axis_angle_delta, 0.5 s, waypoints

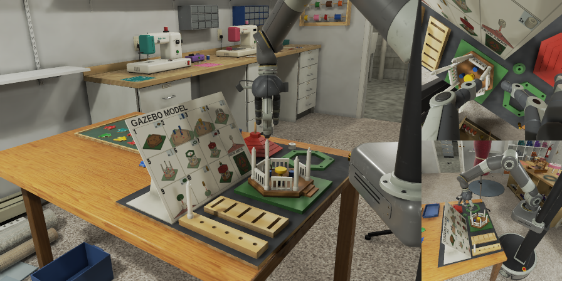R 547 290 169, -17 2 -99, 97 -15 -17, 40, tips 0 -32 176, 30 124 157, 0 31 178, -30 124 157. Base. Camera -574 468 527, 94 1 -33, -1 -100 -4

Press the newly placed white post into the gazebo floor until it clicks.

position: 0.5 -0.1 -2.7; rotation: 0.87 0.47 -0.11 0.4; gripper: 4.0; thumb: 0.0 0.0 0.0; index: 0.0 -0.1 0.1; middle: 0.0 0.0 0.0; ring: 0.0 0.0 0.0
base: 0.0 0.0 0.0
